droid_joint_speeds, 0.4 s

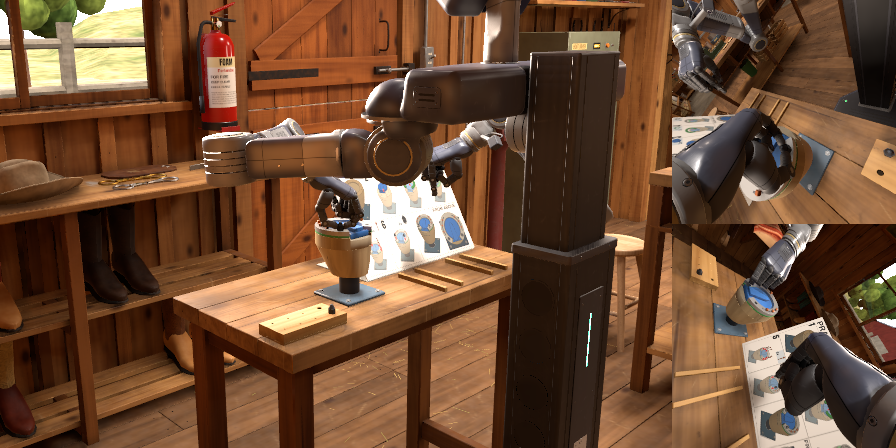R joints 89 46 -61 130 79 -90 -29, 370 -244 1018, 25 0 -97, 63 76 16, 0, tips 21 44 80, 17 48 125, 7 44 74, -10 40 66, -22 39 60. L joints 31 86 -91 86 121 -75 -72, 410 35 966, 0 -1 -100, 53 85 -1, 3, tips 18 -33 106, 18 -59 108, 7 -44 67, -10 -41 60, -21 -40 54. Torso joints 577. Base. Camera -748 1137 1394, 71 -66 -25, -69 -73 -1

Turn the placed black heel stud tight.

[0.00, 0.00, 0.00, 0.00, 0.00, 0.00, 0.00, 1.00, 0.000, 0.000, 0.000, 0.000, 0.000, 0.000, 0.000, 0.000, 0.000, 0.000, 0.000, 0.000, 0.000, 0.000, 0.000, -0.70, 0.03, 0.00, -0.67, -0.01, -1.07, -1.54, 1.00, 0.000, -0.005, 0.000, 0.001, 0.005, 0.000, 0.000, 0.000, -0.007, 0.000, -0.003, -0.008, -0.002, -0.003, -0.006, 0.001, 0.000, 0.000, 0.000]
